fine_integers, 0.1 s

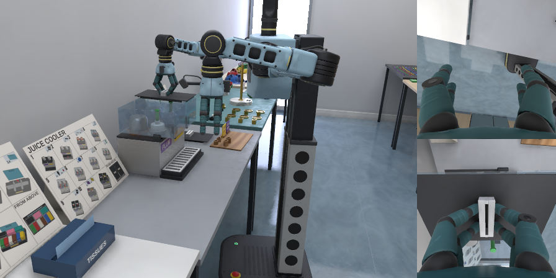R 492 -122 324, 0 0 -100, -98 19 0, 18, tips 19 -17 130, 19 17 131, -19 17 131, -19 -17 130. L 236 528 377, 0 0 -100, 0 -100 0, 112, tips 19 66 131, 19 -66 131, -19 -66 131, -19 66 131. Base. Camera 169 1524 677, 7 -94 -33, -100 -8 2
49234,-12154,32401,-19930,24282,-57,1795,1926,-1675,12966,1857,1740,13062,-1857,1725,13060,-1857,-1696,13007,23577,52849,37694,31404,7,-33,11170,1857,6611,13104,1857,-6606,13105,-1857,-6607,13105,-1857,6612,13102,0,0,0

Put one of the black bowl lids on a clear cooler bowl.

49332,-12215,32157,-19929,24284,77,320,1926,818,11761,1807,-2145,10524,-1957,-2163,10559,-1907,1992,10667,23573,52831,37703,31407,7,-21,11170,1857,6611,13104,1857,-6607,13105,-1857,-6607,13105,-1857,6614,13101,-3,9,2
